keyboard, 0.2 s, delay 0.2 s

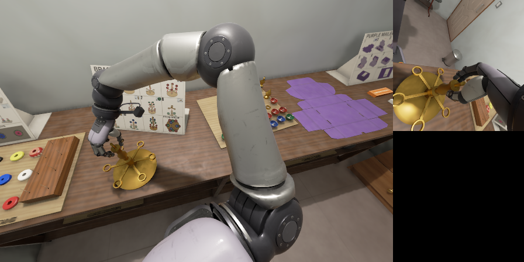R -263 376 204, 0 100 0, -53 0 -85, 27, tips 13 20 104, 20 59 105, 5 60 105, -8 33 54. Base. Head -31 54. Camera 558, 0 81 59, 100 0 0

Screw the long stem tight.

> a1 e3 x20 thumb 0 2 -1 index 0 -2 -1 middle 0 -1 0
